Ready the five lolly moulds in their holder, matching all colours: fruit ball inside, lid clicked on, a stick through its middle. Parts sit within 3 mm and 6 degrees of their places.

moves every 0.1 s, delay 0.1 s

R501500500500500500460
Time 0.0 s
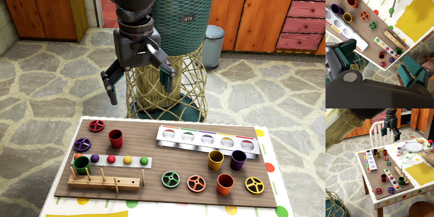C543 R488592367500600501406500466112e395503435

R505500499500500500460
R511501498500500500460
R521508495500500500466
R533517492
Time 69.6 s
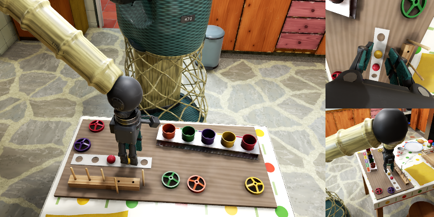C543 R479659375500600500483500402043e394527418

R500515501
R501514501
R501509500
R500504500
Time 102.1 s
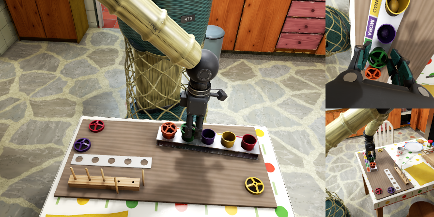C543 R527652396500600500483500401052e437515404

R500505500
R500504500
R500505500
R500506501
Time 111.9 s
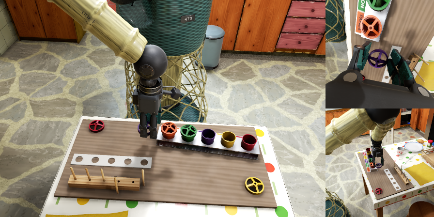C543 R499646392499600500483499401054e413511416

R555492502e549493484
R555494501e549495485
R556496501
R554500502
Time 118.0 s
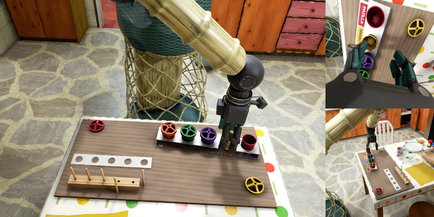C543 R555648378500600501483501401070e463519398

R532515460e529527488
R532515461e529528489
R528516465e527526491
R524515471e523524493
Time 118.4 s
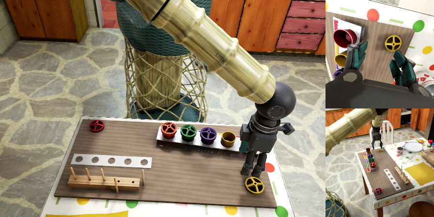C543 R568655360500600501483501401070e475532393

R515513482e515518495
R507511491
R502506497
R500502499
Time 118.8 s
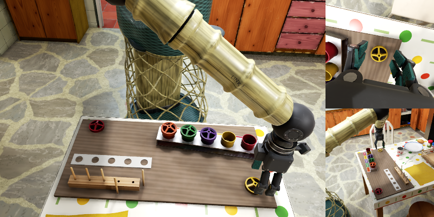C543 R574660353500600501483501401070e480537391

hold
R500500500
hold
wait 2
R500506501
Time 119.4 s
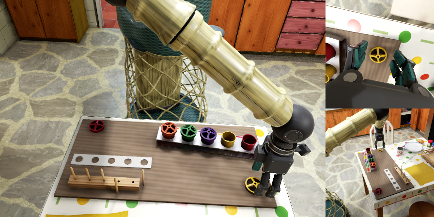C543 R574660353500600500483500401070e480537391

R500511501
R501513501
R501512500
R501508500
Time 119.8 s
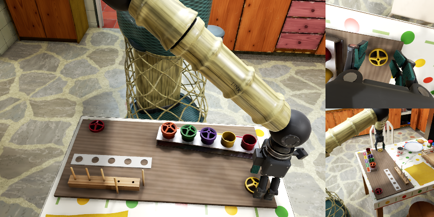C543 R574666353500600500483500401070e482540391

R500504500
hold
hold
R500500501500500500480
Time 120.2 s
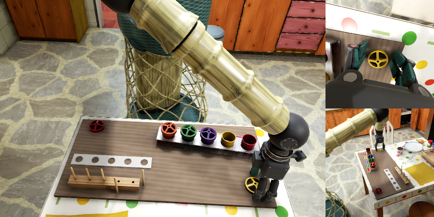C543 R574667353500600500483500401070e482541390

hold
hold
hold
hold
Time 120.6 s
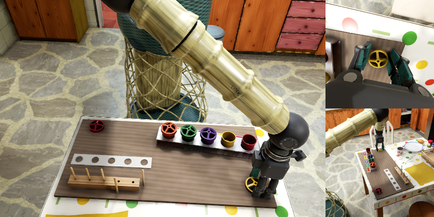C543 R574667353500600500483500401051e482541390

hold
R500492501500500500497
R499482504500500500496e493490502
R494472515500500500509e486479505
R489468527e482469509
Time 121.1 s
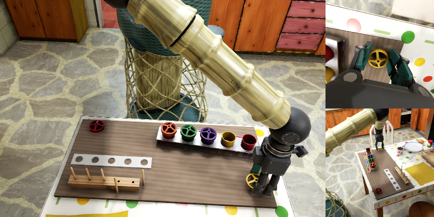C543 R573660356500600500483500401051e479535392

R485471537e480467511
R482478544e481469512
R480484547e482471512
R480488546e484474512
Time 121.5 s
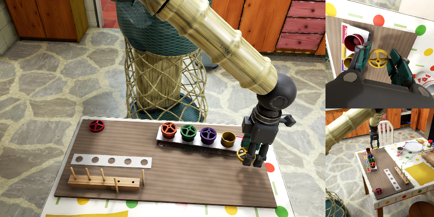C543 R565650375501600500483500401051e471521397

R482493542e488480510
R486498535e493486508
R492504521e498494503
R497507508e501501499
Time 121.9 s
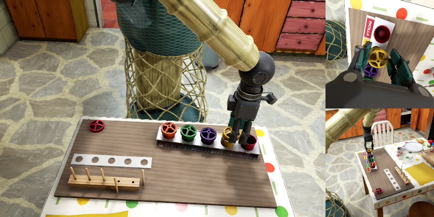C543 R560648389500600500483500401051e467514401

R499506502e502503498
R500503501e501502499
hold
R500500500
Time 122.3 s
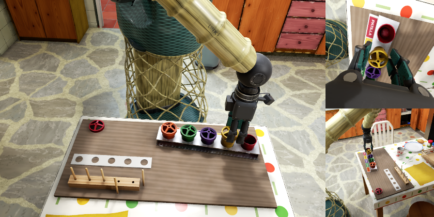C543 R559650390500600500483500401051e468515400

hold
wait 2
R500503500499500500490
R500507499
R500508500
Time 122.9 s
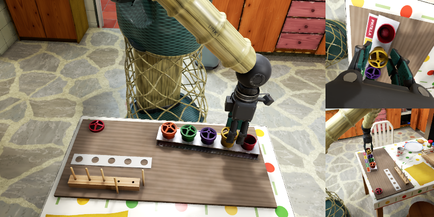C543 R559652390500600500483500401051e469515400

R500507500
R500505500
R500504500
R501505501
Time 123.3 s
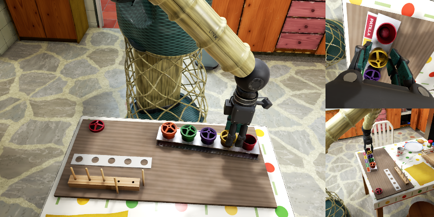C543 R559654389500600500483500401050e470516400

R500506501
R500507500
R500507500
hold
hold
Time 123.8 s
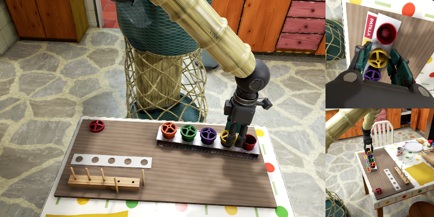C543 R559654390499600500483499401050e471516400

hold
R500503500e495505497
R500498500e494502499
R500494500
R500490501
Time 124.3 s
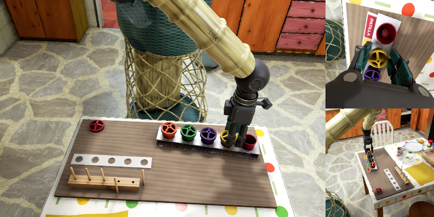C543 R559653389500600500483500401050e469516400

R500491501
R500495500
R500498500
hold
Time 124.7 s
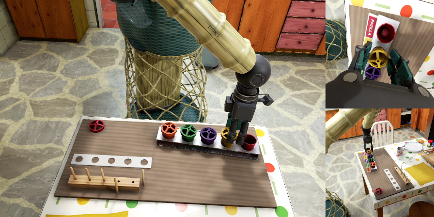C543 R559651390500600500483500401050e468515400

hold
hold
hold
R500503500
R500506500
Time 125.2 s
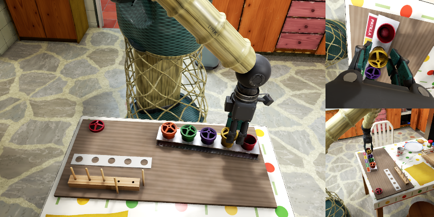C543 R559651390500600500483500401050e468515400

R501507500
R501506500
R500505501
R500503501
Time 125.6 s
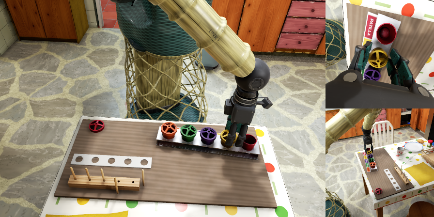C543 R559654390500600500483500401050e470516400

hold
R501501500
hold
hold
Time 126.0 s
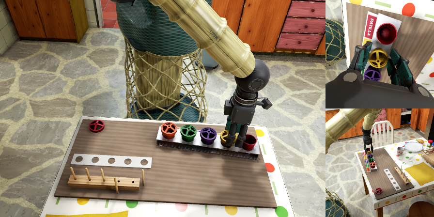C543 R559654390500600500483500401050e470516400

R500501500500500500511
hold
hold
hold
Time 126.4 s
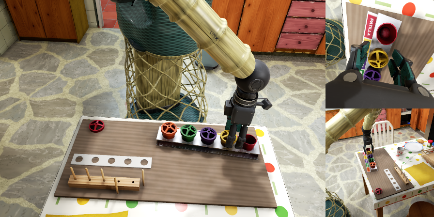C543 R559655390500600500483500401061e470517400

hold
hold
R497492501
R491484502
R477480505e470488506
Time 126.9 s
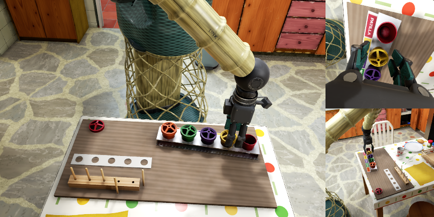C543 R557651390500600500483500401061e468514401

R462482508
R452487509
R448492510500500500508e452489511
R448496510e450494511
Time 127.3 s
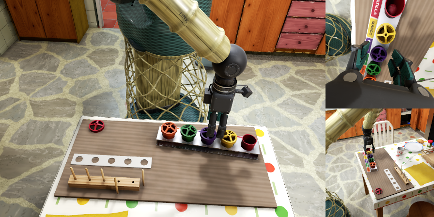C543 R538645394500600499483499401063e448508406

R447500509e453496512
R447502509e454497514
R448502510e453498516
R448504511e453502517
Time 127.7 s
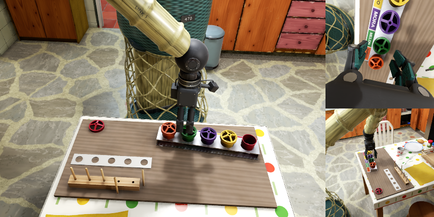C543 R518645398501600499483500401069e432507410

R447505510e452504518
R447506509e451506520
R448506510e451507523
R448506510e451509526
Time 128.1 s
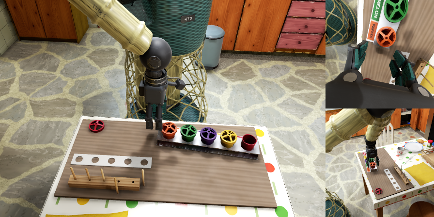C543 R492648404501600500483500401069e403510422

R448506509e450511529
R447506509e449513533
R447506509e451514536
R447508510e458509538
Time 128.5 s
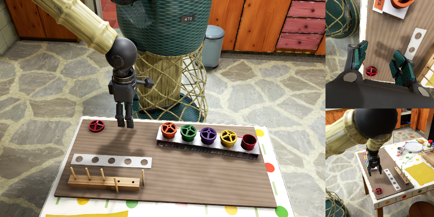C543 R469651408502600500483500401069e380516437

R449510510e478491534
R456514508e491487524
R465516506e501486512
R479516503e511488498
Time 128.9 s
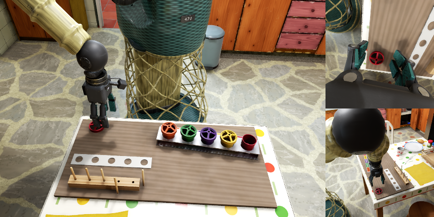C543 R450657413502600500483500401069e373513449

R491512501e514491490
R498507500
R499502500
hold
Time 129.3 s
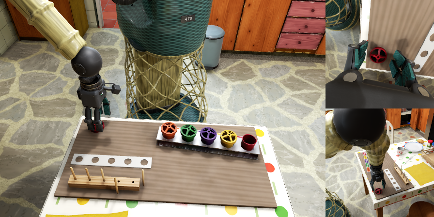C543 R448660413501600500483500401069e376511446

R500500500
hold
hold
hold
R500505500
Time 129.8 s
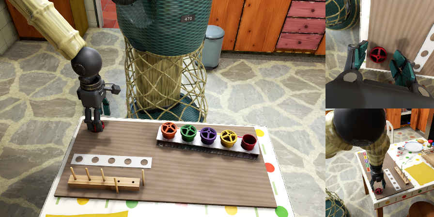C543 R447660413500600500483500401069e376511446

R501511500
R501513500
R501512500
R500508500
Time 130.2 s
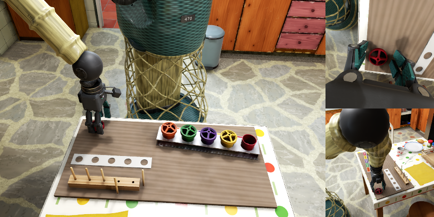C543 R448665413500600500483500401069e377515442

R500504500
hold
hold
R501500501500500500481
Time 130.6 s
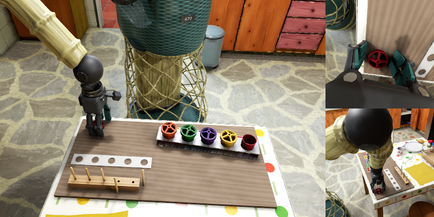C543 R447667413500600500483500401069e377516441

hold
hold
R500499500
hold
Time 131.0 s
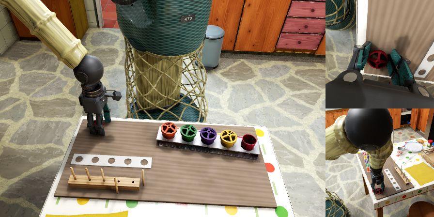C543 R448667413500600500483500401054e377516441

hold
R500500500500500500494
hold
hold
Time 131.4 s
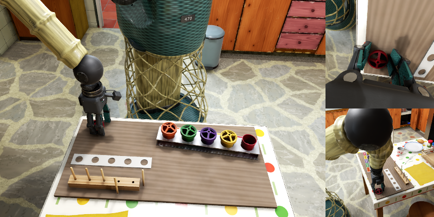C543 R447667413500600500483500401054e377516441

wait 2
R502491500e499496505
R505482500e501489509
R516474498e509484505
R528470495e515483499
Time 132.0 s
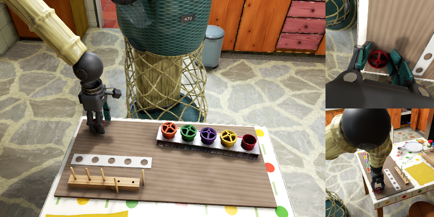C543 R449662413501600500483500401054e378512444

R539473493e522486488
R545479493e528490480
R548485492e534492475
R550489491e539493472
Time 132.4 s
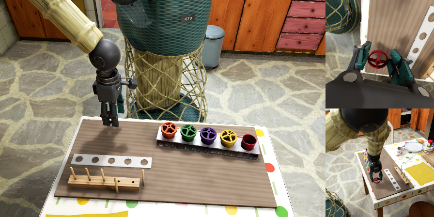C543 R467651409499600500483500401054e391506436

R551491491e542493472
R551493490e543494474
R551495491e544496475
R551496490e545498477
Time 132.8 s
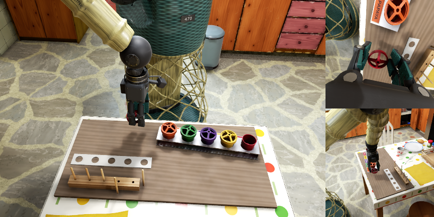C543 R489647404499600500483500401054e411502423

R552497490e546499479
R552498491e545501480
R551498490e544502482
R551499490e544503484
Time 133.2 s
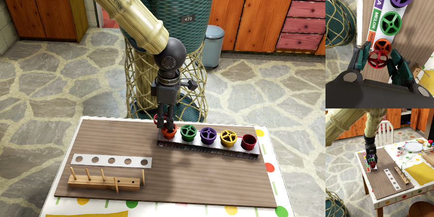C543 R511646400499600500483500401054e432502414

R551500490e544505485
R551500490e543506487
R551500490e542508488
R551500490e541509490
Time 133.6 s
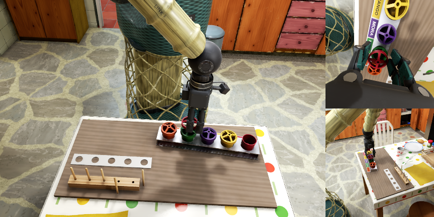C543 R534646395500600500483500401054e452504408

R551499490e540510491
R551500490e540511492
R551501490e540512493
R550502490e539514494
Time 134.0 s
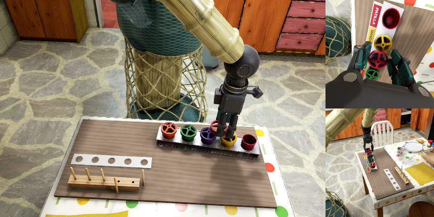C543 R556646391500600500483500401054e470509404

R544504491
R535507494
R522508496
R509509498
